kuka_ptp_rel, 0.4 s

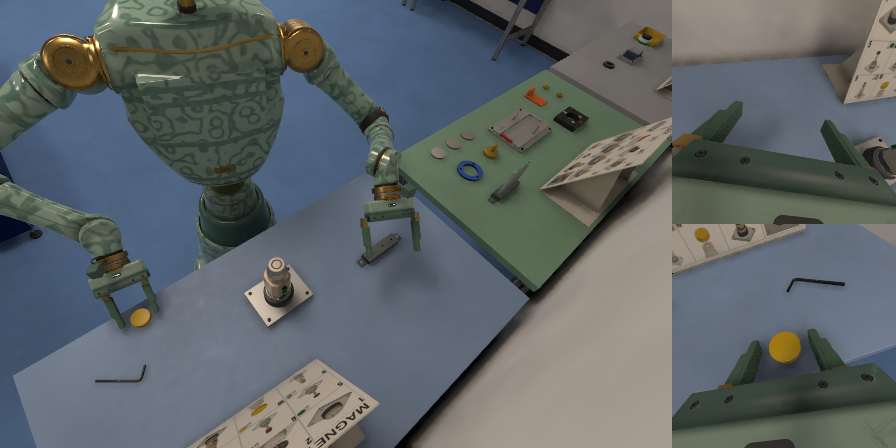R joints 46 66 -85 118 3 -51 -79, 471 -274 20, 79 15 -59, 19 -98 0, 65. L joints 18 45 -10 117 53 -73 -139, 551 329 157, 81 -11 -57, -13 -99 0, 110. Torso joints 370. Base. Camera 866 -15 855, -50 28 -82, 35 93 10

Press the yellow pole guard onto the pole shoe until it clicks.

R: PTP_REL {A1 -0.06, A2 -0.32, A3 -0.02, A4 -0.42, A5 -0.17, A6 0.15, A7 0.06}
R: GRIP(25.0)
L: PTP_REL {A1 0.03, A2 -0.02, A3 -0.02, A4 -0.05, A5 0.00, A6 0.01, A7 -0.03}
